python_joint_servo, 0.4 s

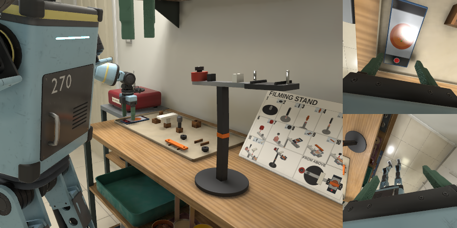R joints 122 44 -74 104 -64 115 -111, 373 -217 495, 0 0 -100, 0 -100 0, 110. L joints 120 140 -122 88 74 -72 7, -20 709 43, 0 -1 -100, 78 -62 0, 80. Torso joints 510. Base. Camera 556 -756 498, -21 94 -27, 97 22 0
right.servo_j([2.130, 0.760, -1.291, 1.818, -1.122, 2.011, -1.942])
right.gripper.move(0.110)
left.servo_j([2.092, 2.436, -2.130, 1.540, 1.300, -1.260, 0.126])
left.gripper.move(0.080)
torso.move(0.510)
base.move(0.000, 0.000, 0.000)

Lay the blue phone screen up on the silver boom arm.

right.servo_j([2.126, 0.761, -1.293, 1.818, -1.124, 2.009, -1.944])
left.servo_j([2.069, 2.444, -2.135, 1.556, 1.308, -1.240, 0.133])
